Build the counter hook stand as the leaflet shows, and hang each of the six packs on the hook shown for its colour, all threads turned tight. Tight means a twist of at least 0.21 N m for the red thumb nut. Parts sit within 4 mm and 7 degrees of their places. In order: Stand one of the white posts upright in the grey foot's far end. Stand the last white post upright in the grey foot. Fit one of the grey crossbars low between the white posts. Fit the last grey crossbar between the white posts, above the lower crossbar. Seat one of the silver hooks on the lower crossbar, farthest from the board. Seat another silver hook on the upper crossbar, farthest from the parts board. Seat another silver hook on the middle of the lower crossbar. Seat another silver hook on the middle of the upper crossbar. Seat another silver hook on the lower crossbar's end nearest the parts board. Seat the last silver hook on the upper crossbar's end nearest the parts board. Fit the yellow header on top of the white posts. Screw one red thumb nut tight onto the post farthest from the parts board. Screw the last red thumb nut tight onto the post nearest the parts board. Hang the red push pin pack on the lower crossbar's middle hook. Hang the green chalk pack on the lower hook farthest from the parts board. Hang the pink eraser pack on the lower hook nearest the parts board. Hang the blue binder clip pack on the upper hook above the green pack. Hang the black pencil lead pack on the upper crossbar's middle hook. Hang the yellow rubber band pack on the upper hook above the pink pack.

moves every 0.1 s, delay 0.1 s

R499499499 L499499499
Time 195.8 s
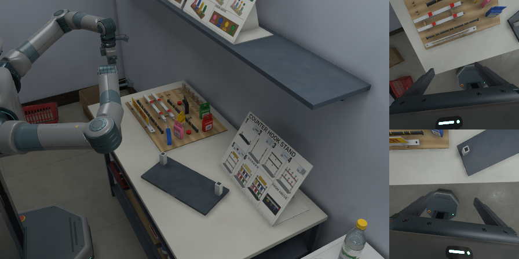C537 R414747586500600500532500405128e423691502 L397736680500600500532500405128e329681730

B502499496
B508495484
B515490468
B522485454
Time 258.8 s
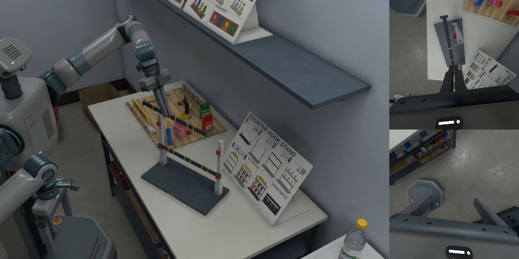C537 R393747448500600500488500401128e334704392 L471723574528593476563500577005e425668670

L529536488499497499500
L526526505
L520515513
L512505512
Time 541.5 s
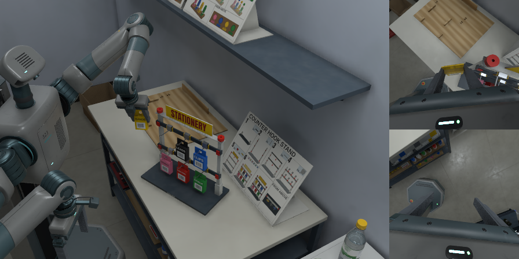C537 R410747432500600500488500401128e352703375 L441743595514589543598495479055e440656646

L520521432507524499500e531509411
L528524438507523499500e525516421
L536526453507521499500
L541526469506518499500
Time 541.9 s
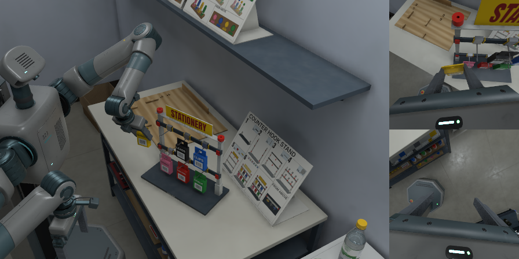C537 R410747431500600500488500401128e352703375 L447749572527585545588497453055e451657616

L536520488504512499500
L527513500502507499500
L515506505
hold
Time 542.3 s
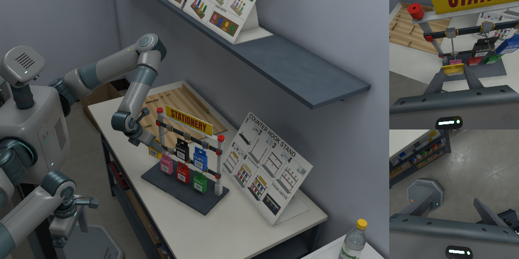C537 R410747432500600500488500401128e352703375 L459756565534582545580500440055e455663608

hold
L500500500
hold
hold
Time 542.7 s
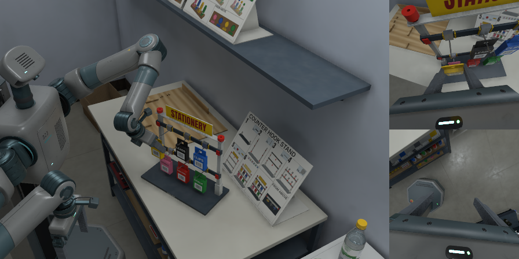C537 R410747432500600500488500401128e352704375 L461757566535582545579500439055e455664610

hold
hold
L499500502
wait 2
L500495503
L500491504
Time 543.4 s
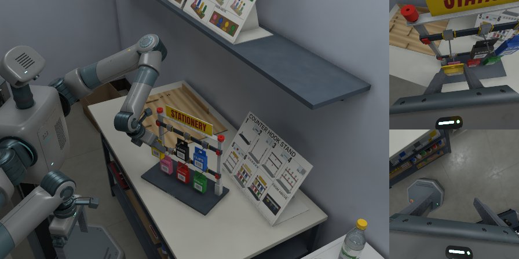C537 R410747432500600500488500401128e352704375 L461757566535582545579500439055e455664610

L501488506501500500500
L501488507
L504491509
L506494511
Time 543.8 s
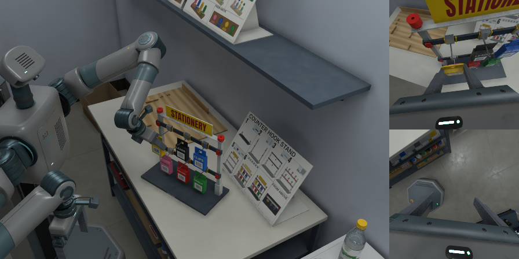C537 R410747432500600500488500401128e352704375 L461754568535582546579500439055e454662612

L509498513
L509501514
L510503515
L510503515
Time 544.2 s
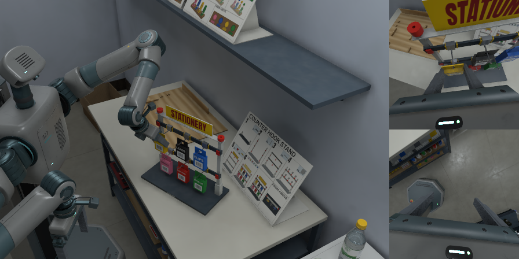C537 R410747432500600500488500401128e352704375 L464753571535582546579500439055e454662616

L509502513
L506501511e498500509
L504500507
L502500505
